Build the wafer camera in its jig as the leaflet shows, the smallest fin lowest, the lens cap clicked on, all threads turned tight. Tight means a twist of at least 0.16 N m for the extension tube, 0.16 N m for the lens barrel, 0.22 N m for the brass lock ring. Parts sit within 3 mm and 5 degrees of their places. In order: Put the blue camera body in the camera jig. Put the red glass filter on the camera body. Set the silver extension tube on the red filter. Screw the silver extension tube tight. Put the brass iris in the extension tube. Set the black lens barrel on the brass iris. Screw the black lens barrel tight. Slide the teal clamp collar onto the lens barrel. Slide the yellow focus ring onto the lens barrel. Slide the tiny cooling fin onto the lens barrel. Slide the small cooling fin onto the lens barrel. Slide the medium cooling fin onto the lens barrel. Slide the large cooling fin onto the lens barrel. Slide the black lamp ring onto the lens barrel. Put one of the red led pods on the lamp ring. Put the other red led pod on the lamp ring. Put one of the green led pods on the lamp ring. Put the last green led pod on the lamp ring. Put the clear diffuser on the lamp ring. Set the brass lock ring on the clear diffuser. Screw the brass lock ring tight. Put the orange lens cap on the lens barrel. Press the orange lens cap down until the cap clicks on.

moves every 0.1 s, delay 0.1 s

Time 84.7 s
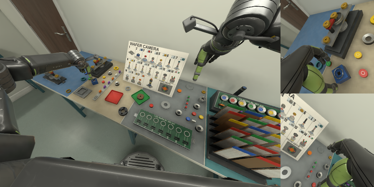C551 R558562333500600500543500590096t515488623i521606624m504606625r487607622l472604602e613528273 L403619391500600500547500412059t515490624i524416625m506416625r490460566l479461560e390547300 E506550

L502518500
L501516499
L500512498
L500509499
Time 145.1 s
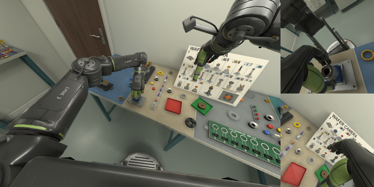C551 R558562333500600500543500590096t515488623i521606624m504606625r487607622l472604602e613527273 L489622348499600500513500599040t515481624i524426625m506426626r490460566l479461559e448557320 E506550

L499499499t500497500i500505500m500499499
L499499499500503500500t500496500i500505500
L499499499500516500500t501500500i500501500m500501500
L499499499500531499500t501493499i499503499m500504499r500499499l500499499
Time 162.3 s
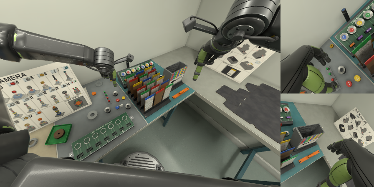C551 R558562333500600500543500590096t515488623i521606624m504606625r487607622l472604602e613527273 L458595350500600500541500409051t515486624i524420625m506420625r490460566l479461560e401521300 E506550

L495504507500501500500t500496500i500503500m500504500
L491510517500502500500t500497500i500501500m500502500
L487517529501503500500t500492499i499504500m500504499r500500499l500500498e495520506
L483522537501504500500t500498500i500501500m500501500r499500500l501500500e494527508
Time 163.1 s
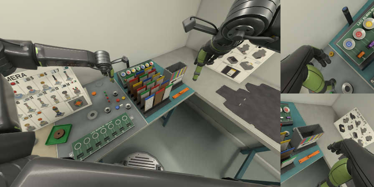C551 R558562333500600500543500590096t515488623i521606624m504606625r487607622l472604602e613527273 L449608372500600500534500406038t515479624i524425625m506426625r490460565l479461559e400533304 E506550

L480525544502504500500
L481525543502504500500t500504500i500499500
L484520536502504500500
L487515527502503500500
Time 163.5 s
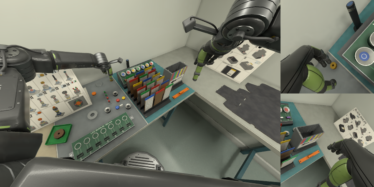C551 R558562333500600500543500590096t515488623i521606624m504606625r487607622l472604602e613527273 L440619391500600501528501404040t515481624i524425626m506426626r490460566l478461560e404543309 E506550

L493507515
hold
L501498500
hold
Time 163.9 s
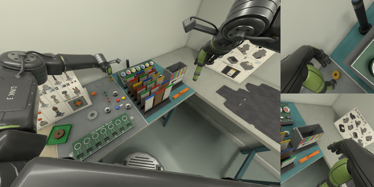C551 R558562333500600500543500590096t515488623i521606624m504606625r487607622l472604602e613527273 L437624399500600503525503403041t515481624i524425625m506426626r490460566l478461560e407547311 E506550

hold
L497509499
L495518499
L496520499
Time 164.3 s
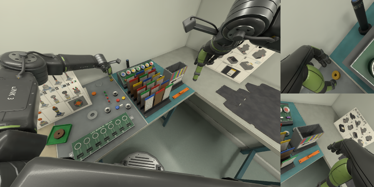C551 R558562333500600500543500590096t515488623i521606624m504606625r487607622l472604602e613527273 L436625399500600503525503403041t515481624i524425625m506426626r490460566l478461560e407548311 E506550

L499516499500500500500
L500513498e503512502
Re499502502 L500509499e501513501
L500506499
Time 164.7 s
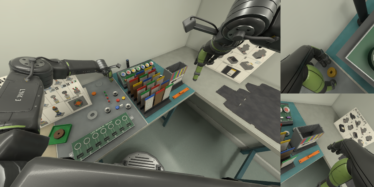C551 R558562333500600500543500590096t515488623i521606624m504606625r487607622l472604602e613527273 L436633399500600503525503403041t515481624i524425625m506426626r490460566l478461560e408554312 E506550

L500503499
hold
hold
hold
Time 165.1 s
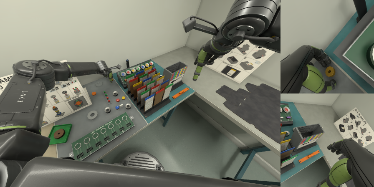C551 R558562333500600500543500590096t515488623i521606624m504606625r487607622l472604602e613528274 L435635399500600503525503403041t515481624i524425625m506426626r490460566l478461560e408555312 E506550

L500500499t500496501i500505500m500506500
L500499499
Lt500495500i500505500m500506500
Lt501493500i500505500m500506500
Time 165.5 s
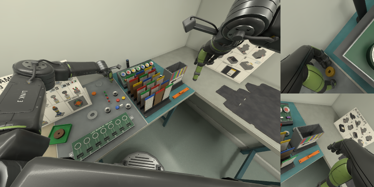C551 R558562333500600500543500590096t515488623i521606624m504606625r487607622l472604602e613528274 L436635399500600502525502403034t514480625i524430625m506431626r490460566l478461560e408555312 E506550

Li500505500m500506500
Lt501494500i500505500m500506500
Lt500492499i500505500m500506499
Lt500492499i500505500m500506499
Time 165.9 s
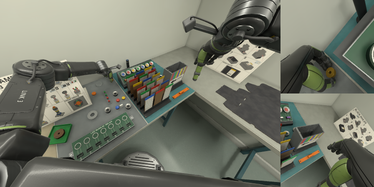C551 R558562333500600500543500590096t515488623i521606624m504606625r487607622l472604602e613528274 L436635399500600502525502403023t515475625i524436625m506438626r490460566l478461560e408555312 E506550

Lt500495500i500505500m500503500
Lt500498499m501500500
Lt501492498i499502499m500502499r500500499l501500499
Lt501486496i499504498m500505497r500500497l501500497
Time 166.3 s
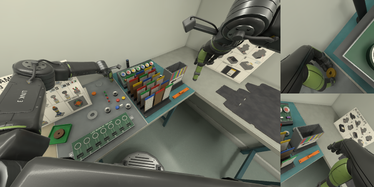C551 R558562333500600500543500590096t515488623i521606624m504606625r487607622l472604602e613528274 L436635399500600503525503403021t515475625i524439626m506440626r490460566l479461560e408555312 E506550

L500498498t502481496i499506498m499507497
L500489496t502483496r500500497l501500497
R500499499 L500479492i499508498r500500497l501500497
L501469479500498500500i498509497m500507497r500500497
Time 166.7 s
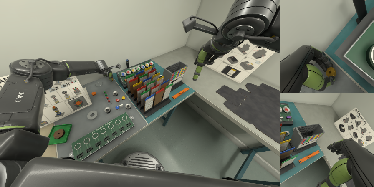C551 R558562333500600500543500590096t515488623i521606624m504606625r487607622l472604602e613528273 L436632398500600503525503403018t515472625i524438626m506440625r490460563l479461556e407554311 E506550

L503465465499496500500t501486496r500500497l500500498
L503463457499495500500r500500497l500500498
L503464454499495500500
L503465454499495500500t501485496r500499498l500499498
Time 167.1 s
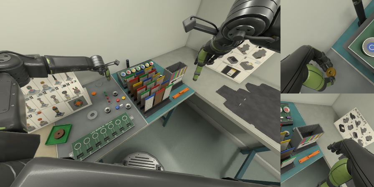C551 R558562333500600500543500590096t515488623i521606624m504606625r487607622l472604602e613528273 L437616381500600502531502405018t515472625i524438626m506441625r491460559l479461553e395542303 E506550

L504466454499495500500
L504466453498495500500e484482480
L504466454498496500500r499499499l500499499e485483480
L503470459498496500500e488487483
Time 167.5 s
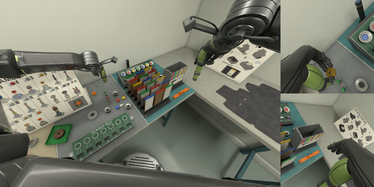C551 R558562333500600500543500590096t515488623i521606624m504606625r487607622l472604602e613528274 L438603364500600502537502407018t515472625i524438626m506441625r491459557l479460552e389537296 E506550

L502475467498497500500e492490487
L501486480499498500500r500499499l500499499
hold
L501499499
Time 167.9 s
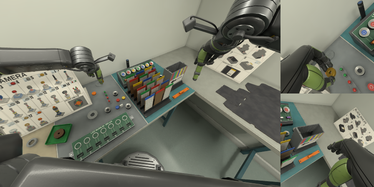C551 R558562333500600500543500590096t515488623i521606624m504606625r487607622l472604602e613528274 L439595353500600501541501409018t515472625i524438626m506441625r490458556l478459551e384533290 E506550

L501499499499500500500
hold
hold
L500498499 B500500505
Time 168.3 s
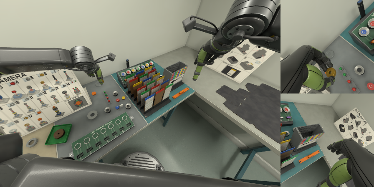C551 R558562333500600500543500590096t515488623i521606624m504606625r487607622l472604602e613528274 L439595352500600500541500409018t515472625i524438626m506441625r490458556l478458550e384532290 E506550

B500500513
B500500523
B500500532
B500501540
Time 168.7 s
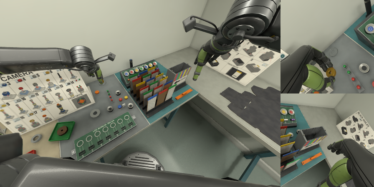C551 R558562333500600500543500590096t515488623i521606624m504606625r487607622l472604602e613528274 L439595352500600500541500409018t515472625i524438626m506441625r490458556l478458550e384532290 E506550

B500501548
B499500556
B499500562
B500501568
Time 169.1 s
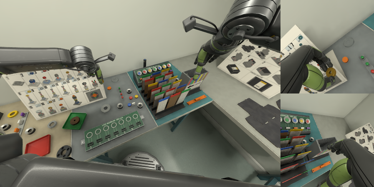C551 R558562333500600500543500590096t515488623i521606624m504606625r487607622l472604602e613528274 L439595352500600500541500409018t515472625i524438626m506441625r490458556l478458550e384532290 E506550

B500501573
B500500576
B499500579
B499501580
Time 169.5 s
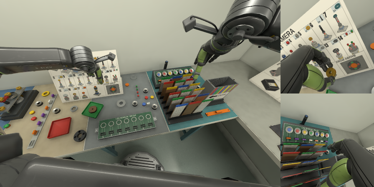C551 R558562333500600500543500590096t515488623i521606624m504606625r487607622l472604602e614528270 L439595352500600500541500409018t515472625i524438626m506441625r490458556l478458550e386532293 E506550

B500501581
B500501581
B499500579
B499500576
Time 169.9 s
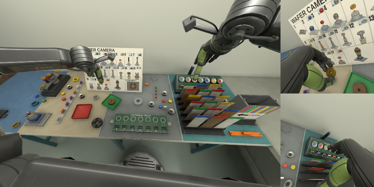C551 R558562333500600500543500590096t515488623i521606624m504606625r487607622l472604602e613528273 L439595352500600500541500409018t515472625i524438626m506441625r490458556l478458550e385532289 E506550

B500500572
B500501567
B500501562
B500501555
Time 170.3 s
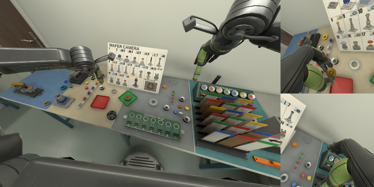C551 R558562333500600500543500590096t515488623i521606624m504606625r487607622l472604602e613528274 L439595352500600500541500409018t515472625i524438625m506441625r490458556l478458550e384532290 E506550

B500500548
B500500539
B500500530
B499500521
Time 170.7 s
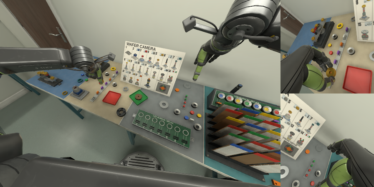C551 R558562333500600500543500590096t515488623i521606624m504606625r487607622l472604602e613528274 L439595352500600500541500409018t515472625i524438625m506441625r490458556l478458550e384532290 E506550

B499500513
hold
hold
hold
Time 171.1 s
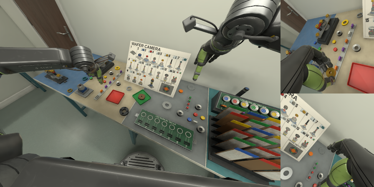C551 R558562333500600500543500590096t515488623i521606624m504606625r487607622l472604602e613528274 L439595352500600500541500409018t515472625i524438625m506441625r490458556l478458550e384533290 E506550

hold
hold
hold
L493501500500497500500
L483505502500494500500
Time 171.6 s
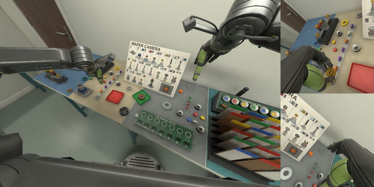C551 R558562333500600500543500590096t515488623i521606624m504606625r487607622l472604602e613528274 L439595352500600500541500409018t515472625i524438625m506441625r490458556l478458550e384532290 E506550

L471510505501489500500
L461513507501485500500
L455515509501482501500
L452516509501481501500
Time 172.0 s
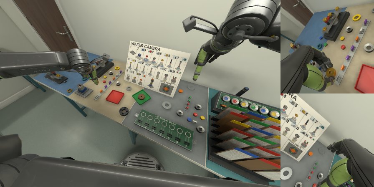C551 R558562333500600500543500590096t515488623i521606624m504606625r487607622l472604602e613528274 L425600355500600501557501418018t515472625i524438625m506441625r490458556l478458550e380537286 E506550

L451517509501481501500
L451516509500481501500
L452516510500481501500
L454516509501481501500
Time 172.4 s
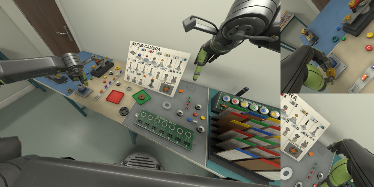C551 R558562333500600500543500590096t515488623i521606624m504606625r487607622l472604602e613528274 L406607359499600501576501435018t515472625i524438625m506441625r490458556l478458550e378541284 E506550

L462512507501485501500
L472508504501489501500
L486503502501494501500
hold
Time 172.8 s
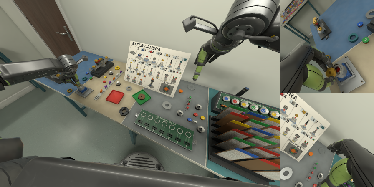C551 R558562333500600500543500590096t515488623i521606624m504606625r487607622l472604602e613528274 L389613363498600501589502454018t515472625i524438625m506441625r490458556l478458550e378544285 E506550

L502498499
hold
hold
hold
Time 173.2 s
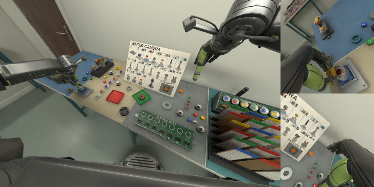C551 R558562333500600500543500590096t515488623i521606624m504606625r487607622l472604602e613528274 L388613363497600501590503456018t515472625i524438625m506441625r490458556l478458550e378544285 E506550

hold
L502498499
hold
Li498510497m500506498r500499500
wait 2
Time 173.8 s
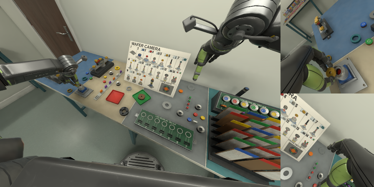C551 R558562333500600500543500590096t515488623i521606624m504606625r487607622l472604602e613528274 L388613363497600501590503456018t515472625i524438626m506441625r490457556l478458550e378544285 E506550

L501501503497500501500
L503504507495500502500t501490497i498507497m500504498
L504504507495500503500
L503503505496500503500
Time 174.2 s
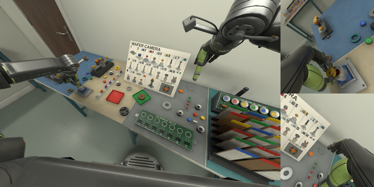C551 R558562333500600500543500590096t515488623i521606624m504606625r487607622l472604602e613528274 L389615365496600497589502455018t515473625i524438625m506441625r490457556l478458550e381544288 E506550

L502502502i499507498
hold
L501499499
L501500500502500499500
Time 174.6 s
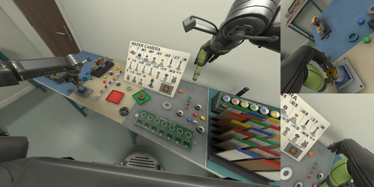C551 R558562333500600500543500590096t515488623i521606624m504606625r487607622l472604602e613528273 L389616366494600494589503455018t515473624i523438625m506441625r490457556l478458550e383544291 E506550

L500501499505500497500
L499501497507500496500t501488498
hold
Lt502487497i499508497
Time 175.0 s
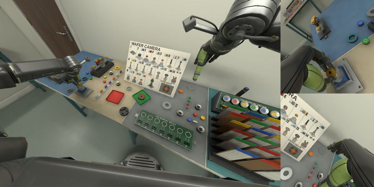C551 R558562333500600500543500590096t515488623i521606624m504606625r487607622l472604602e613528274 L389617366497600500590503456018t514473624i524438625m506441625r490457556l478458550e381545289 E506550

Lt502486496m500505498
hold
Lt501490498i499506499m500504499
Lt500497500i499502500m500501500
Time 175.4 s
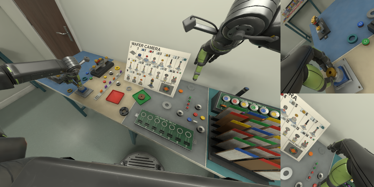C551 R558562333500600500543500590096t515488623i521606624m504606625r487607622l472604602e613528274 L389617366498600501590503456018t515473624i524439625m506441625r490457556l478458550e380545289 E506550

Lt500501500i500499500m500499500
L501499499t500503500i500497500m500497500
Lt500505500i500495500m500494500
Lt500505500i500493500m500488501r500502503l500501503
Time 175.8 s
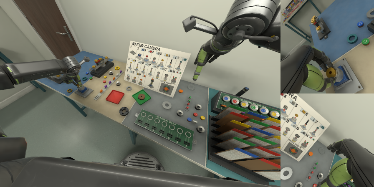C551 R558562333500600500543500590096t515488623i521606624m504606625r487607622l472604602e613528274 L389617366498600501590502455023t514476625i524436625m506440625r490457556l478458550e380545289 E506550

Lt501501500m500488501r500503504
Lm501493500r500501505l501502506
Lm501499500r500501503l500501503
Lm500502500
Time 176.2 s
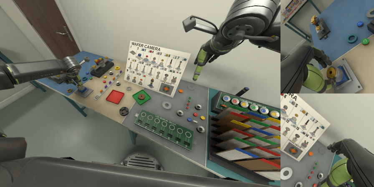C551 R558562333500600500543500590096t515488623i521606624m504606625r487607622l472604602e613528274 L389617366498600501590502455034t515478625i524430625m506428625r490459561l478460555e380545289 E506550

Lr500500502l500500502
L501497499r500500502
L501495499r500500502
L502492499r500500502l501500502
L503491499t500499500r500500502
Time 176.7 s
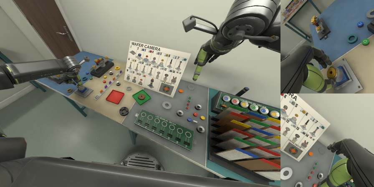C551 R558562333500600500543500590096t515488623i521606624m504606625r487607622l472604602e613528274 L390616366498600501590502456033t515477625i524430625m506430625r490460564l478460558e380545288 E506550

L503493499r500500502
hold
hold
hold
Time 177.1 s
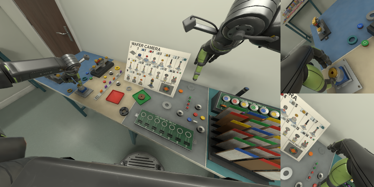C551 R558562333500600500543500590096t515488623i521606624m504606625r487607622l472604602e613528274 L390614366498600501590502455032t515477625i524430625m506430625r490460566l479460559e380544288 E506550

Lt500494500i500505500m500505500
hold
Lt500494500i500505500m500505500
Lt500495500i500505500m500505500
Lt500499500i499501500m500501500
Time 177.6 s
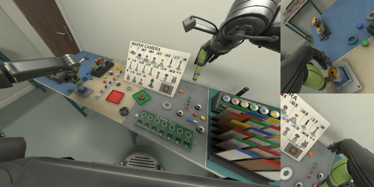C551 R558562333500600500543500590096t515488623i521606624m504606625r487607622l472604602e613528274 L390614366498600501590502455020t515470625i524435625m506435625r490460566l479460559e380544288 E506550

Lt500494498i499504499m500503499r500500499
Lt500499500i500501500m500501500r499500500
Lt500494498i500503499m500503499r500500499
Lt501490497i499505499m500505498r500500497l500500498
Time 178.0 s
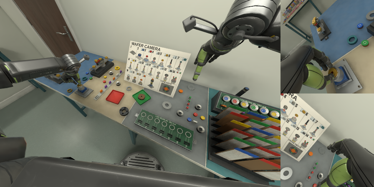C551 R558562333500600500543500590096t515488623i521606624m504606625r487607622l472604602e613528274 L390614366498600501590502455013t515466624i524438625m506438625r490460565l479460559e380544288 E506550

Lt501486495i499507498m500506497
Lt501491497i499504499m500504498r500500497l501500497
Lt499510503i501496501m500496502r500500503l500501502
Lt499512504i501496502m500496503r500500502l500500502
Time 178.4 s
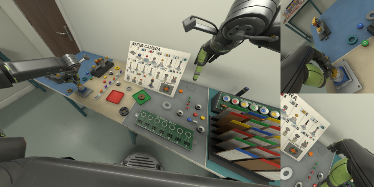C551 R558562333500600500543500590096t515488623i521606624m504606625r487607622l472604602e613528274 L390614366498600501590502455000t516457621i523443624m506443623r490460563l479461557e380544288 E506550

Lr500500502l500500502
Lr500500501l500500501
L500500499
L500501499
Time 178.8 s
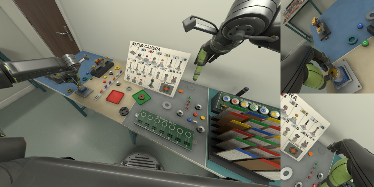C551 R558562333500600500543500590096t515488623i521606624m504606625r487607622l472604602e613528274 L390614366498600501590502455012t515466624i524440626m506439625r490460565l479461559e380544288 E506550

L501503499
L501504499
L501504499
L501505498
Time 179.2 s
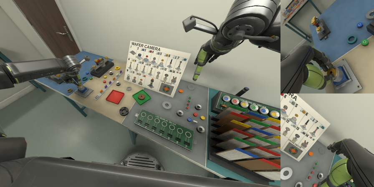C551 R558562333500600500543500590096t515488623i521606624m504606625r487607622l472604602e613528274 L390616366497600501590503456012t515467624i524440626m506440625r490460566l478461560e381545289 E506550

L501507498
L501510498m501499501
L501512498
L501512498m501498503
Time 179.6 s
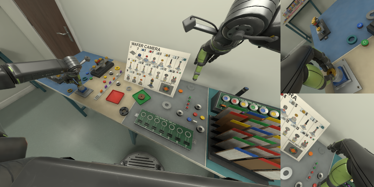C551 R558562333500600500543500590096t515488623i521606624m504606625r487607622l472604602e613528275 L390616367497600502590504456011t515467624i524440626m506441623r490460566l478461560e381546290 E506550

L500512498
Lt500501501m500496504
hold
Lm500494505
L500507497t501515500i500487499m501480504
L500498497t501519500i500484499m501477504
